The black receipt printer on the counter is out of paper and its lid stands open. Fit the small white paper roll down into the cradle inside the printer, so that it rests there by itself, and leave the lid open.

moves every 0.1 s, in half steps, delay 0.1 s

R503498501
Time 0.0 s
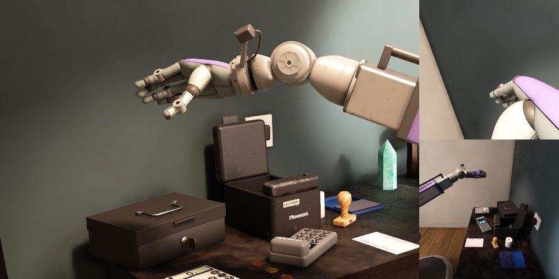C510 R478532531417546468453472584093t515490622i521603619m504605623r487605619l472601598e556529518

hold
Ri501500500r500493502l500498501
Ri502500500m501500500r500464501l501481507
Rm502500500r501442485l504457503
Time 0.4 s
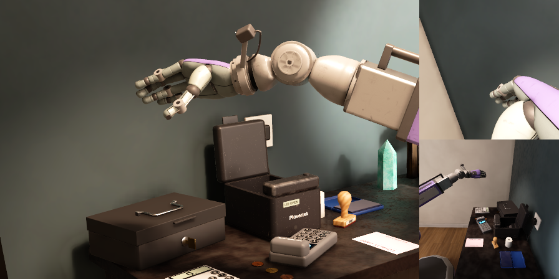C510 R478532531417546468453472584093t515490622i521603619m504605623r487604620l472601599e556529518

Rm502500500r503439464l509440482
Ri501500500r504462462l509452467
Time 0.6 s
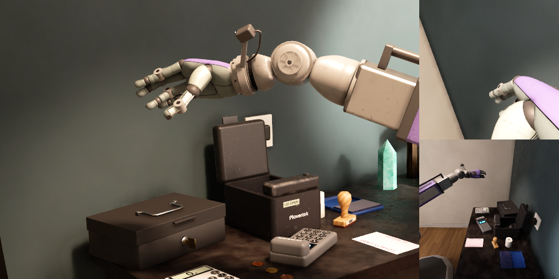C510 R478532531417546468453472584093t515490622i523603619m505605623r487570620l473581605e556529518

Rr503484472
Rr501496490l503493484
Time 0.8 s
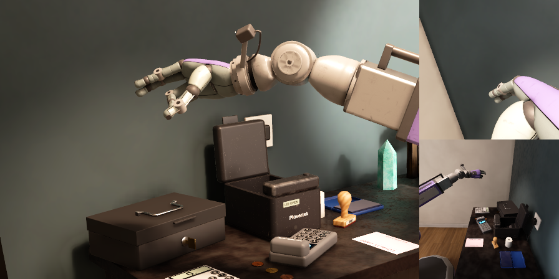C510 R478532531417546468453472584093t515490622i524603619m506605623r491534587l480536581e556529518

Rr500499494
R510502512t500504500i500497501m500496500l501499498
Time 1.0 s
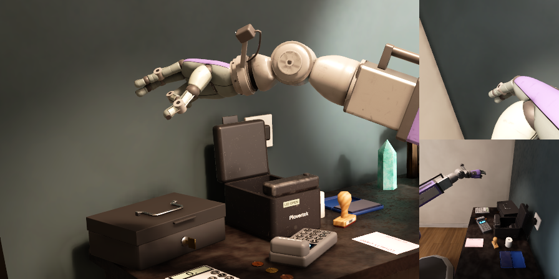C510 R478532531417546468453472584093t515490622i524603619m506605623r491532581l481533573e556529518

R525510531501502497500t500507500i500494502m500493500
R546518556500506493500t500510500i500491503m500490500
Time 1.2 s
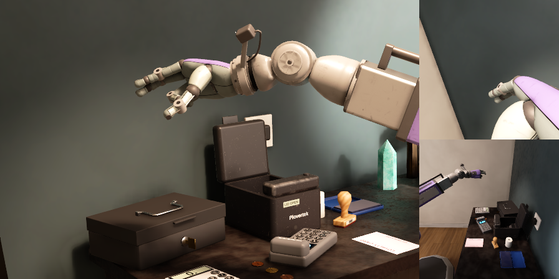C510 R478532532417546468453472584093t515491622i524603619m506604623r491532580l482533572e556529518

R560524575499508491500t500511500i500492502m500489500
R571526588498508489500t500510500i500491502m500490500
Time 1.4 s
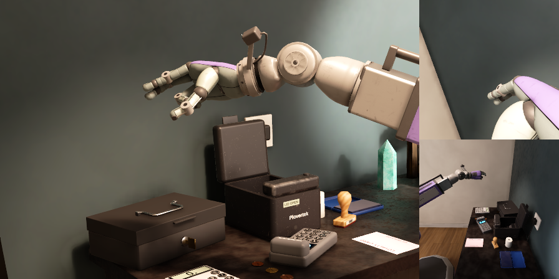C510 R482534537417547470454473584086t515497622i524598621m506598623r491532579l482532571e560530521

R573528591500508488500t500504500i500496501m500495500
R572528589500508488500t500503500i500497501m500497500
